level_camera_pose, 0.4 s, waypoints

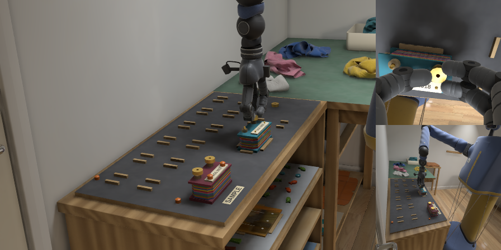R 155 538 1445, 1 100 0, 39 0 92, 12, tips 0 -20 158, 15 14 160, -15 14 161. Base. Camera 617, -2 36 93, 100 6 0
R539634611501600500539500592012t500500500i500500500m500500500 B500500500

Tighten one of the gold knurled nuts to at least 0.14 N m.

R539635611500600500594500535000t500507497i500495497m500494496
